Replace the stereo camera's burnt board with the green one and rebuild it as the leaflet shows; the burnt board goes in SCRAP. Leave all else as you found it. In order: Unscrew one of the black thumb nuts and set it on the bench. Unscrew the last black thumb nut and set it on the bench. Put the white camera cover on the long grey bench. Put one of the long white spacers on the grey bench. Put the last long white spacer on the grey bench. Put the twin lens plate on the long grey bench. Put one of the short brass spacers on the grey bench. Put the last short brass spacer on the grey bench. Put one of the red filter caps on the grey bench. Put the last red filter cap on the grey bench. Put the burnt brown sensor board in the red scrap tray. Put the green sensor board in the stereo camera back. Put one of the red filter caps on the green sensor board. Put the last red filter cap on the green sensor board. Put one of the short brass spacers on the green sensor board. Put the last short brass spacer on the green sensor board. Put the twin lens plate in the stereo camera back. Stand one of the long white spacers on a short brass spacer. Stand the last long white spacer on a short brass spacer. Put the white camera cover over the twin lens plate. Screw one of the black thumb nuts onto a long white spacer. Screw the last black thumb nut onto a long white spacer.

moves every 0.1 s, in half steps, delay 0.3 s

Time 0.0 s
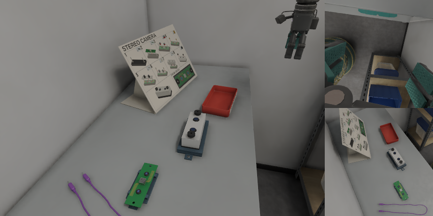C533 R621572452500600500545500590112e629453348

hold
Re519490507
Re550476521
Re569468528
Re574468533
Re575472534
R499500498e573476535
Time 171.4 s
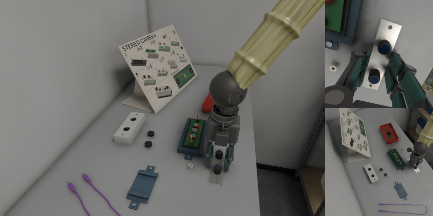C533 R536618363500600500596500470029e615469374

hold
R500500500500500500494
hold
hold
R497490507
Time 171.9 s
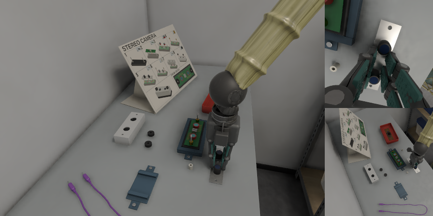C533 R536618363500600500595500470018e615469374

R493478516
R485462537
R475452559e524498539
R468448575e525504548
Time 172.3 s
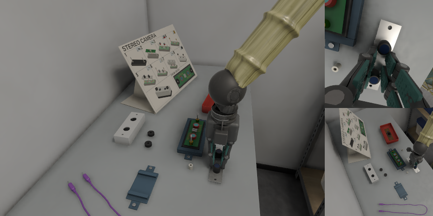C533 R535616365500600500595500470018e616469375

R465448582e521506546
R465448577e515506540
R468456571e511508533
R475476559503498501500e502512527
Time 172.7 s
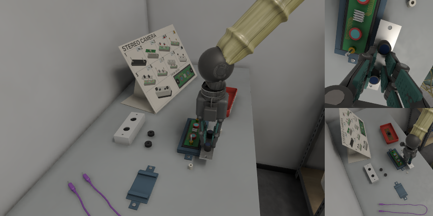C533 R529605380500600499595500470018e621469384

R480494545
R488508526
R495514508
R498510501
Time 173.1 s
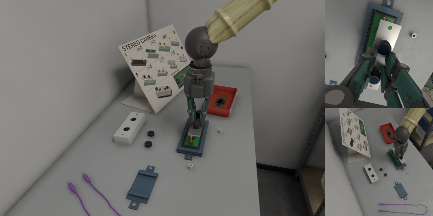C533 R523599393500600500596500471018e622472391

hold
hold
hold
hold
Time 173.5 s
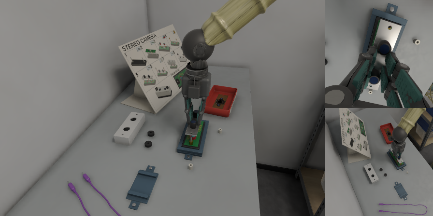C533 R522601395500600500596500471018e620473391

R500502500
R501504502
R501508502
R502508499
R501508497
R500506500
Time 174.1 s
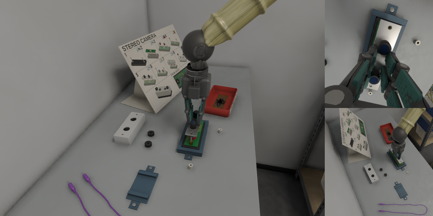C533 R522602395500600500596500471018e620473392

R500508500
R500510500
R500512500
R500510500
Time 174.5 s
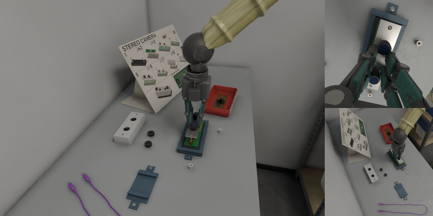C533 R522604395500600500596500471018e619474392

R499510498
R501510497
R502510499
R500508500
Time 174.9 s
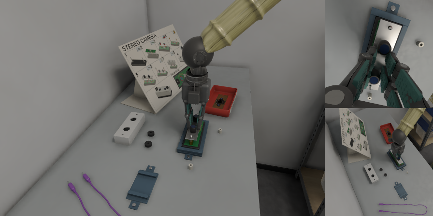C533 R522607395500600500596500471018e618475392

R500510500
R499508498
hold
R500498500
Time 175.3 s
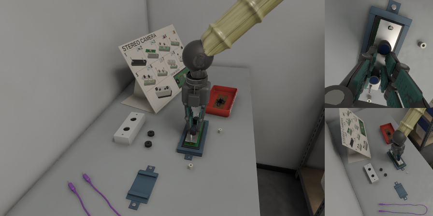C533 R522609395500600500596500471018e617476392

hold
hold
hold
hold
hold
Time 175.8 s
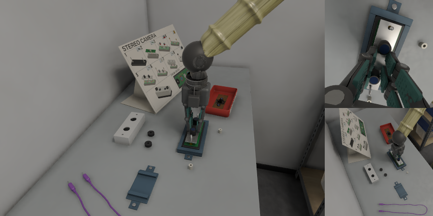C533 R522609395500600500596500471018e617476392

R502500499500502500510
R502498499
R499488498
R499474498
R500452496
R498436489
